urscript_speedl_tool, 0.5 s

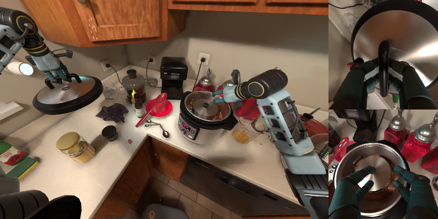R 275 339 413, -6 76 64, 99 0 10, 43, tips 19 -30 131, 19 30 131, -19 30 131, -19 -30 131. L -459 265 452, -12 97 23, 44 26 -86, 0, tips 18 5 130, 19 -4 129, -19 -4 129, -19 6 130. Base. Head 10 45. Camera 625, 0 71 70, 100 -1 0

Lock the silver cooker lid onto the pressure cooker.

speedl(in_tool([-0.005, 0.011, -0.003, 0.00, 0.00, 0.00]), a=5) # right
rq_move(156) # right
set_thumb([0.000, 0.000, 0.000]) # right
set_index([0.000, 0.000, 0.000]) # right
set_middle([0.000, 0.000, 0.000]) # right
set_ring([0.000, 0.000, 0.000]) # right
speedl(in_tool([0.009, 0.007, -0.009, 0.00, 0.00, 0.00]), a=5) # left
rq_move(255) # left
set_thumb([0.000, 0.000, 0.000]) # left
set_index([0.000, 0.000, 0.000]) # left
set_middle([0.000, 0.000, 0.000]) # left
set_ring([0.000, 0.000, 0.000]) # left
set_base([-0.092, -0.149, -0.394])
set_head([0.00, 0.00])
